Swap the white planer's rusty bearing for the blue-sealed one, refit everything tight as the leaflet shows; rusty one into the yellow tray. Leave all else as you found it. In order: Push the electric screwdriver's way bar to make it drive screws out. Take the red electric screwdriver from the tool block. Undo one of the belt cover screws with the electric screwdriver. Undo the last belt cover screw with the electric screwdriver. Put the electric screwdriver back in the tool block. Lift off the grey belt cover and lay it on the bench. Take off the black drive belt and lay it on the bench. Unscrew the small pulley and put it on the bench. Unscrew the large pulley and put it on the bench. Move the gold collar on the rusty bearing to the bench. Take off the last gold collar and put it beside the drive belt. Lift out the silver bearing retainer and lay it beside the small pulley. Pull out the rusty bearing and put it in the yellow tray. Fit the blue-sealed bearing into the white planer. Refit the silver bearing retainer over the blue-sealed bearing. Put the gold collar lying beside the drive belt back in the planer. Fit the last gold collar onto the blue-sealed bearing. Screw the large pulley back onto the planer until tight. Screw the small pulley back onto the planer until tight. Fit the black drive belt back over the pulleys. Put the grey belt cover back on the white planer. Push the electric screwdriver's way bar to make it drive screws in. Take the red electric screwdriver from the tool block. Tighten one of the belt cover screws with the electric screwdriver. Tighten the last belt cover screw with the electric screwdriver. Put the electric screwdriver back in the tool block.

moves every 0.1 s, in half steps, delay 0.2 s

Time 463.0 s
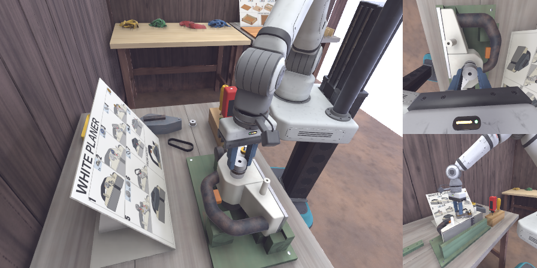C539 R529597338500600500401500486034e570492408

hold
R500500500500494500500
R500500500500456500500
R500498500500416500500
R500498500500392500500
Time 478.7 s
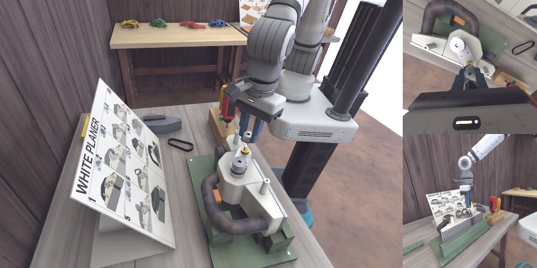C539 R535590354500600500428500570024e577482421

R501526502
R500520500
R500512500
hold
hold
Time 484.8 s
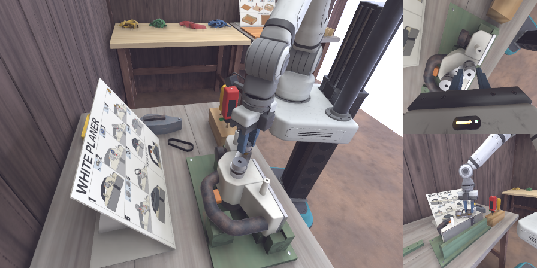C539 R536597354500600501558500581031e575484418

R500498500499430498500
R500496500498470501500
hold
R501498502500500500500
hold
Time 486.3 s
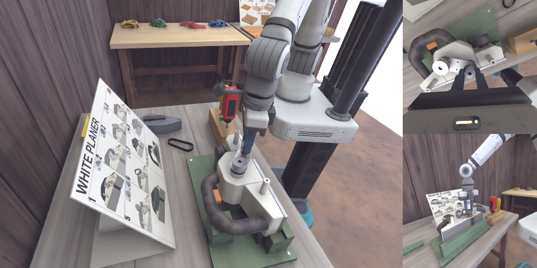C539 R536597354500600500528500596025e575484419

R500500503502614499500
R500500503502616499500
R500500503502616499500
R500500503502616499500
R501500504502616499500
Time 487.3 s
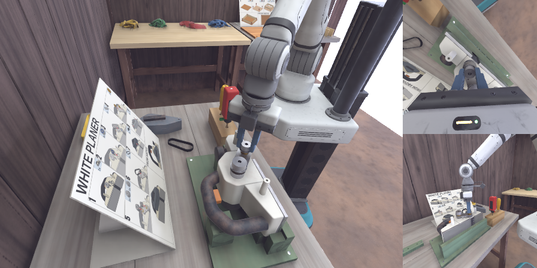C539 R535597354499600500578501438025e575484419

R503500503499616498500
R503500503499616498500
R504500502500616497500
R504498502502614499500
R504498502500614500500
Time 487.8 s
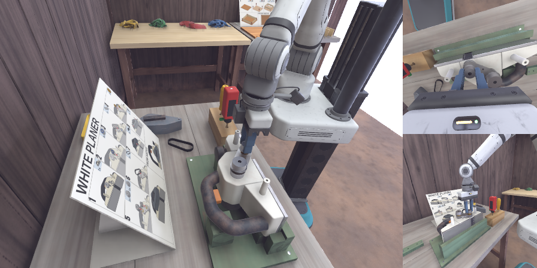C539 R535597354500600500481500402025e575484419

R503498500500616500500
R503498500499616498500
R503498500500616500500
R503498500500616500500
R503498500500608500510
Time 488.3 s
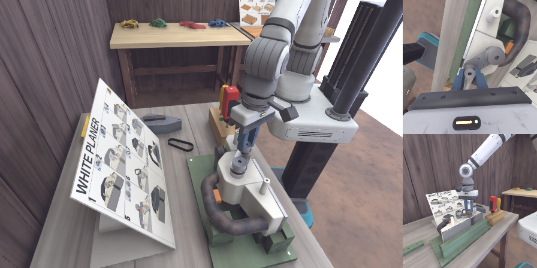C539 R535597354500600500412500452025e575484419

R503498500500572500507
hold
hold
R499500498500492500500
R499500498500456500500
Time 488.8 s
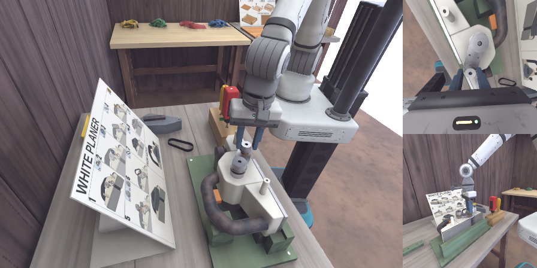C539 R536597354500600500400500502032e575484419

R500500500500416500500
R500500500499392498500
R500500500499388498500
R500500500500386500500
R500500500500386500500
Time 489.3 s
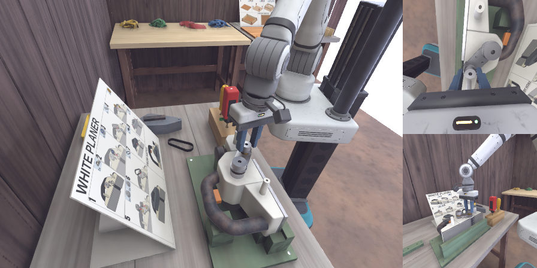C539 R535597354500600500420500439032e575484419

R501498502500386500500
R500500500500386500500
R500500500500386500500
R500500500500386500500
R500498500500386500500
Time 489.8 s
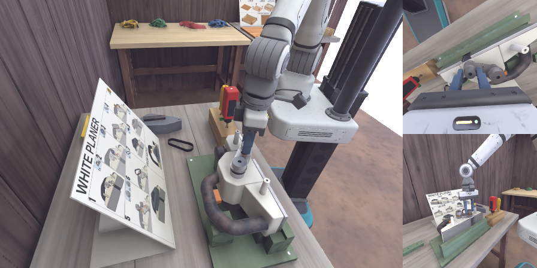C539 R536597354500600500506500400032e575484418

R500498500500386500500
R500500500500386500500
R500500500500386500500
R500500500500386500500
R500500500500386500500
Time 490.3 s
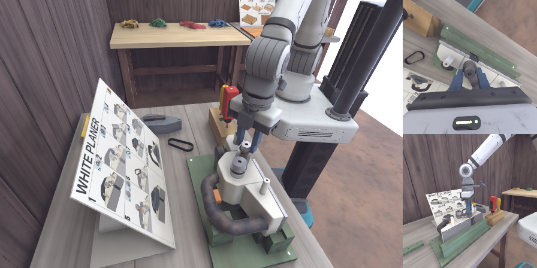C539 R535597354500600500587500450032e575484419

R500500500500386500500
R500500500500386500500
R501500502500388500500
R500500500500388500500
R500500500500386500500
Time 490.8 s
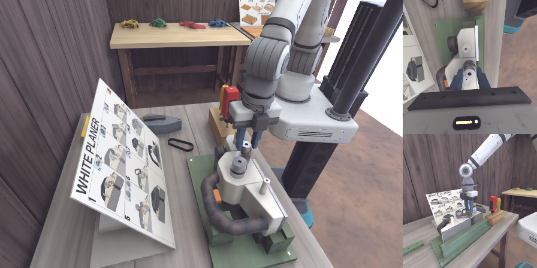C539 R536597354500600500585500552032e575484419

R500500500500386500500
R500500500500386500500
R500498500500394500500
R500500500500430500500
R500500500500470500500
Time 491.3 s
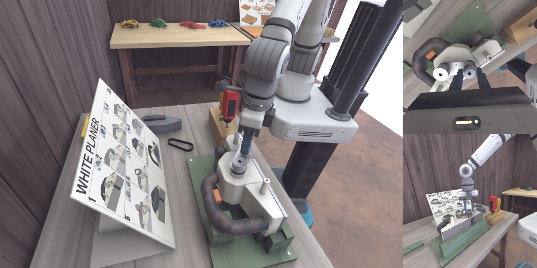C539 R536597354500600501515499599032e575484418

hold
R500500500
R500500500500500500483
hold
hold
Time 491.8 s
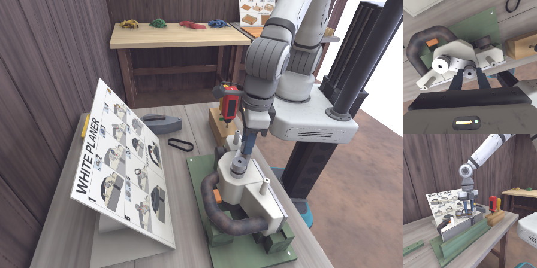C539 R536597354500600501501499600028e575484418

hold
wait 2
R501500502500544500500
R501500502500588500500
R501500502500612500500
R500500503500614500500
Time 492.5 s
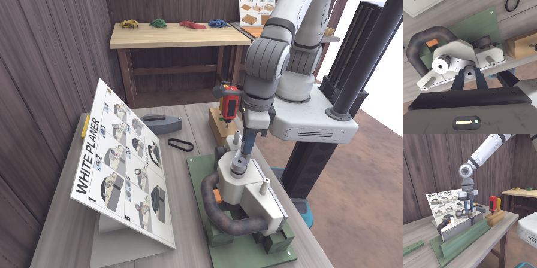C539 R536597354500600500519500598025e575484418

R500500503500614500500
R500500503500614500500
R500500503500614500500
R500500503500614500500
R500500503500614500500
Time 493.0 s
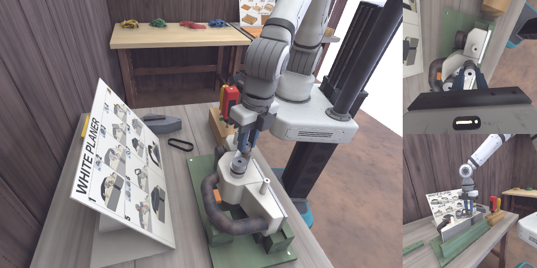C539 R535597354500600500592500539025e575484418

R501500502500614500500
R503500503500614500500
R503500503500614500500
R503500503502614499500
R503500503502616499500
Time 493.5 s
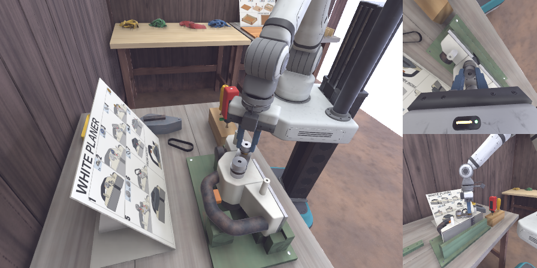C539 R535597354500600500584500445025e575484419

R503498503502616499500
R503498503502614499500
R503498503502614499500
R504498502502614499500
R503498500502614499500
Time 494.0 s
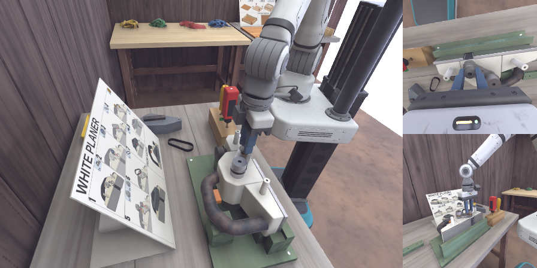C539 R535597354500600500500500400025e575484419

R503498500502614499500
R503498500500614500500
R503498500500614500500
R503498500500614500500
R503498500499608498510
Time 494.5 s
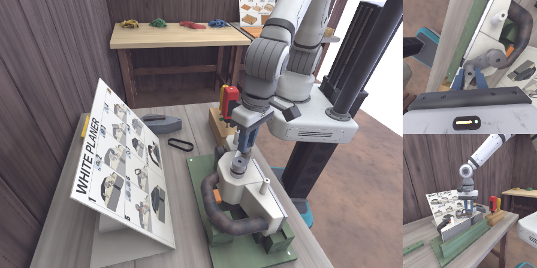C539 R535597354499600500417499444025e575484418

R503498500499570498507
R503498500500530500500
R500500500
R500500500500492500500
R500500500500456500500
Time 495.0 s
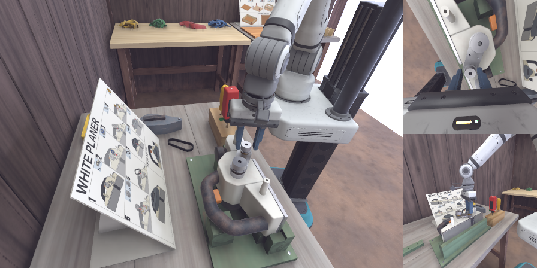C539 R536597354500600500400500502032e575484419

R500500500500416500500
R500500500500392500500
R500500500500386500500
R498500501500386500500
R500500500500386500500
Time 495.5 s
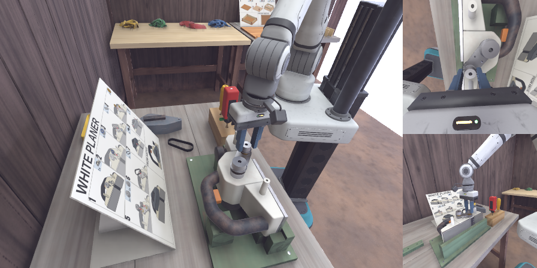C539 R536597354500600500415500448032e575484419

R500500500500386500500
R500498500500386500500
R500498500500386500500
R500500500500386500500
R500500500500386500500
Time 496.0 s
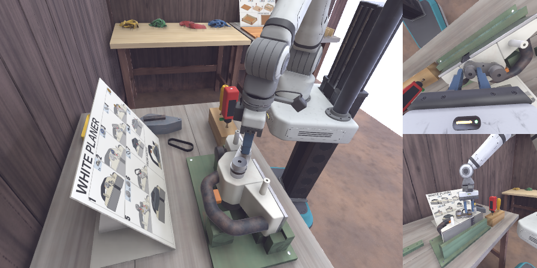C539 R536597354500600500496500400032e575484419

R500500500500386500500
R500500500500386500500
R500500500500386500500
R500500500500386500500
R500498500500386500500
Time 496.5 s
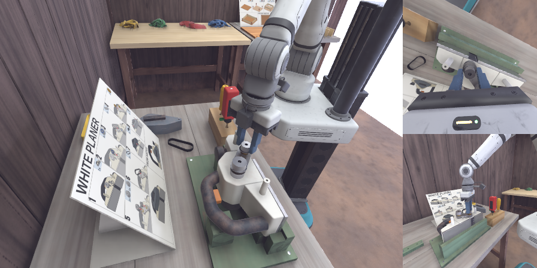C539 R536597354500600500581500442032e575484419

R500500500500386500500
R500500500500386500500
R500500500498386501500
R500498500498386501500
R501498502500386500500
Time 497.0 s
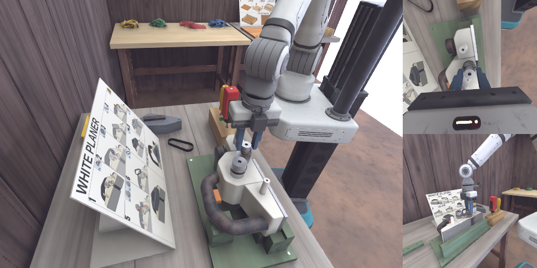C539 R535597354500600500594500535032e575484418

R500500500500386500500
R500500500500388500500
R500500500500394500500
R500500500500430500500
R500502500500470500500
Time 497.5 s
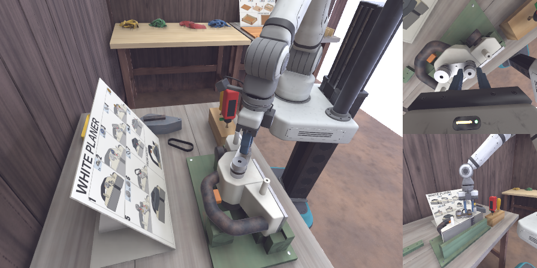C539 R536597354500600500523500597032e575484418

hold
hold
R500500500500500500483
hold
hold
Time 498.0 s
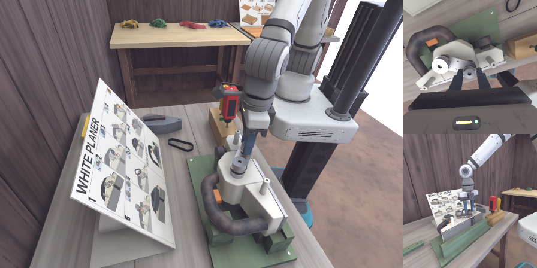C539 R536597354500600500501500600032e575484418

hold
hold
hold
R501500502500544500500
R501500502500588500500
R501500502500612500500
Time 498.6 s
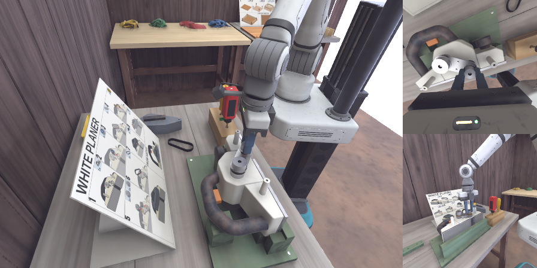C539 R535597354500600500510500599025e575484418

R501500502500614500500
R501500502500614500500
R501500502500614500500
R501498502500614500500
R501498502500616500500
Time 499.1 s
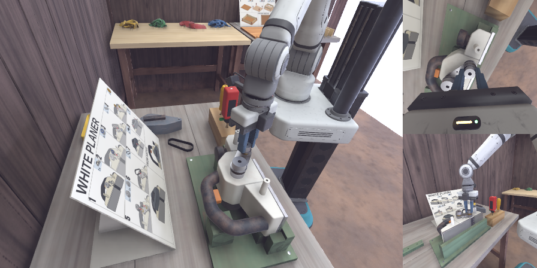C539 R535597354500600500588500548025e575484418

R501498502500614500500
R501498502500614500500
R501498502502614499500
R503498503502614499500
R503498503500614500500
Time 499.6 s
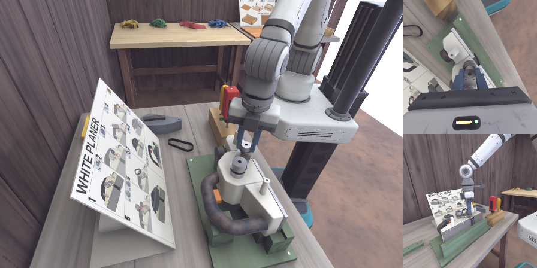C539 R535597354500600500588500453025e575484418

R503498503500614500500
R503498503502614499500
R503498503502614499500
R503498503502614499500
R503498500500614500500
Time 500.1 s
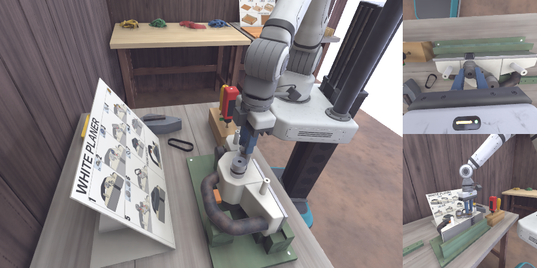C539 R535597354500600500510500401025e575484418

R503498500500614500500
R503498500500614500500
R503498500499614498500
R503498500499614498500
R503498500500614500500
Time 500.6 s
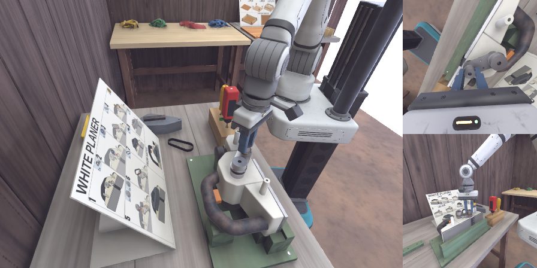C539 R535597354499600500423500436025e575484418

R501498502502608499500
R501498502500572500500
R501498502500534500500
hold
hold
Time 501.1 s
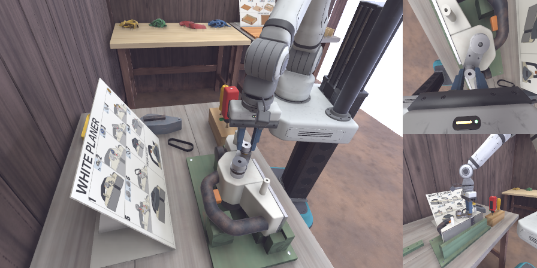C539 R535597354500600500400500500025e575484418

R502498499500502500511
hold
hold
hold
hold
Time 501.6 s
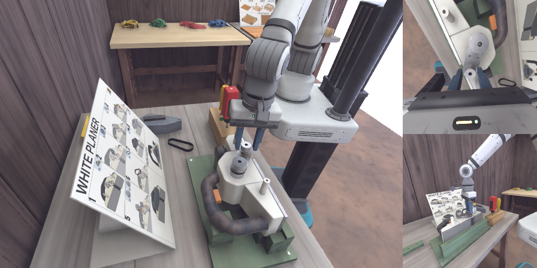C539 R536597354500600500400500502036e575484418

hold
R500482503500494500482
R498466504500482500500
R492458509500456500500
R485462516500432500500
R476470527500414500500
R469478535500408500500
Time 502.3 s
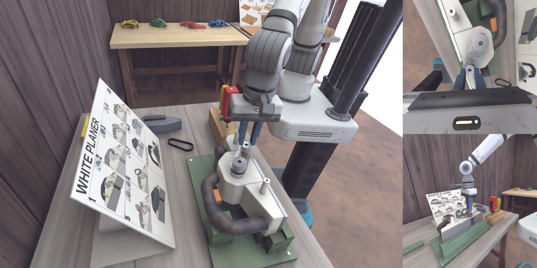C539 R535591355499600500402499482018e577482422

R463484540500404500500
R459488544500404500500
R459494544502410499500
R462498541502416499500
R466500537500424500500
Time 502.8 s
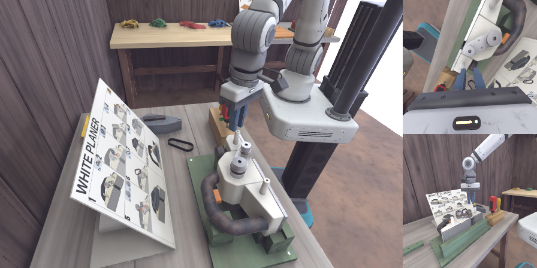C539 R526586364500600500444499417018e575480428

R468504536500430500500
R465510539501424502500
R460518540501412502500
R459524541500406500500
R460530543500404500500
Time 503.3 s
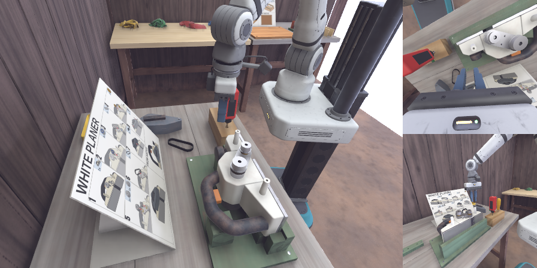C539 R517588374500600500508500400018e571480431

R463536540500402500500
R465540539500402500500
R465542539500404500500
R465544539500404503500
R465546536500402503500
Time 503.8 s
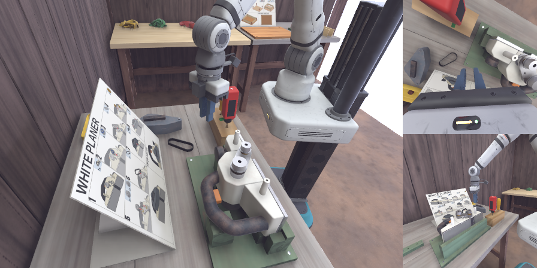C539 R507596384501600500579500439018e564482431

R466546535500402500500
R469550535500402500500
R469552535500404500500
R469552535500404503500
R466552535500404503500
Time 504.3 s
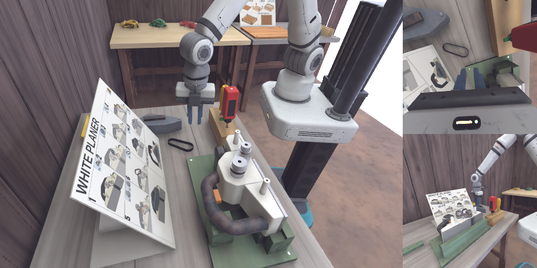C539 R499608393500600500598500518018e555487431

R468552533500404500500
R469550532500408500500
R474542528500422500500
R480532523501438502500
R486520515500458503500
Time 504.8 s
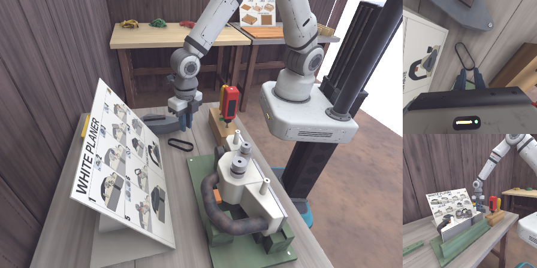C539 R491621401500600500555500584018e545494431

R491514508498472501500
hold
R498502501500496500500
hold
hold
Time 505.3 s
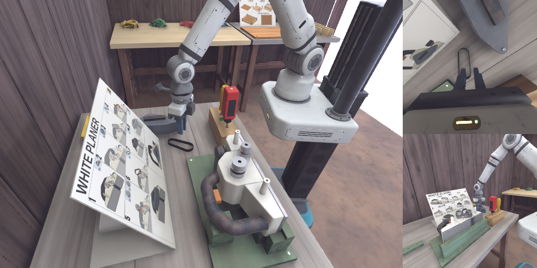C539 R488625404500600500530500595018e542495431

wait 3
R500518500
R499540498
R497556500
R497554500
R500540500
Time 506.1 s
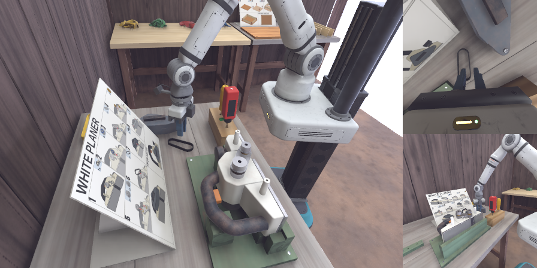C539 R488630403500600500530500595018e539499430

R500522500
R500512500
R501508502
hold
hold
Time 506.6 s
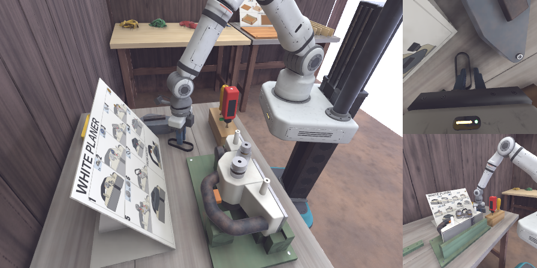C539 R488638403500600500530500595018e536503428

hold
R500500500500500500482
hold
hold
hold
hold
